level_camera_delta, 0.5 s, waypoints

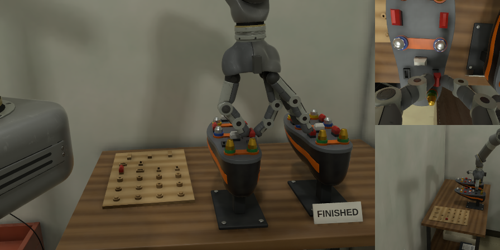R 125 239 737, 3 100 0, 100 -3 5, 8, tips 0 -17 176, 30 105 171, 0 14 178, -30 105 170. Base. Camera 427, -1 30 95, 100 3 0

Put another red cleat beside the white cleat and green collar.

R498509498499501498492t500504498i500500500m500494498r500500500 B500500500
